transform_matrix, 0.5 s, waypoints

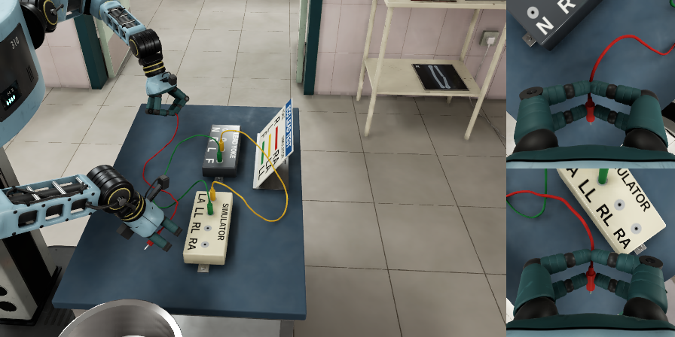R 461 -206 60, 25 35 -90, 81 -59 -1, 0, tips 19 -5 108, 19 7 108, -19 11 107, -19 -11 107. L 394 239 60, 31 -29 -91, -68 -73 0, 0, tips 19 5 108, 19 -6 108, -19 -11 107, -19 11 107. Base. Camera 700 -860 806, -5 76 -64, 100 6 0
right matrix: 0.532 0.810 0.246 0.461 0.731 -0.586 0.348 -0.206 0.427 -0.005 -0.904 0.060; gripper: 0.000; thumb: 0.019 -0.005 0.108; index: 0.019 0.007 0.108; middle: -0.019 0.011 0.107; ring: -0.019 -0.011 0.107
left matrix: 0.664 -0.680 0.309 0.394 -0.615 -0.733 -0.290 0.239 0.424 0.003 -0.906 0.060; gripper: 0.000; thumb: 0.019 0.005 0.108; index: 0.019 -0.006 0.108; middle: -0.019 -0.011 0.107; ring: -0.019 0.011 0.107
base: 0.000 0.000 0.000

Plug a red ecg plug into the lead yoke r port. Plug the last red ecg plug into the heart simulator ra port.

right matrix: 0.333 0.666 0.667 0.526 0.299 -0.746 0.596 -0.201 0.894 0.001 -0.447 0.105; thumb: 0.019 0.005 0.099; index: 0.019 -0.009 0.095; middle: -0.019 -0.003 0.095; ring: -0.019 0.004 0.095
left matrix: 0.357 -0.595 0.720 0.500 -0.263 -0.804 -0.534 0.194 0.896 0.002 -0.443 0.105; gripper: 0.001; thumb: 0.019 -0.005 0.099; index: 0.019 0.009 0.093; middle: -0.019 0.004 0.095; ring: -0.019 -0.004 0.095
